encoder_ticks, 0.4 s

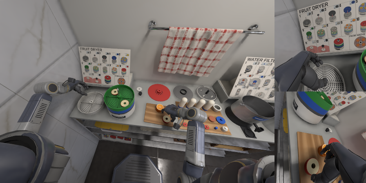R joints 41 1 -29 107 29 -82 -54, 424 -181 868, 6 -4 -100, 72 70 2, 46, tips 15 5 125, 15 89 125, 6 43 74, -10 40 66, -22 39 60. L joints 86 55 -74 90 63 -60 20, 512 415 983, 16 -36 -92, -94 -33 -3, 44, tips 15 -18 124, 24 -76 125, 6 -77 126, -10 -40 66, -21 -39 60. Torso joints 643. Base. Head 5 50. Camera 109 8 1500, 64 6 -77, 9 -100 0
2510,2059,1715,3263,2379,1116,1434,46,15,5,125,15,89,125,6,43,74,-10,40,66,-22,39,60,3029,2669,1206,3077,2769,1366,2275,44,15,-18,124,24,-76,125,6,-77,126,-10,-40,66,-21,-39,60,643,0,0,2048,2105,2617

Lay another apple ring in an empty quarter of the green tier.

2510,2059,1715,3264,2379,1115,1434,47,15,4,125,15,89,125,6,43,74,-10,40,66,-21,39,59,3037,2584,1174,2977,2714,1459,2264,44,15,-17,124,23,-77,125,6,-76,125,-10,-40,66,-21,-39,59,643,0,0,2048,2107,2615
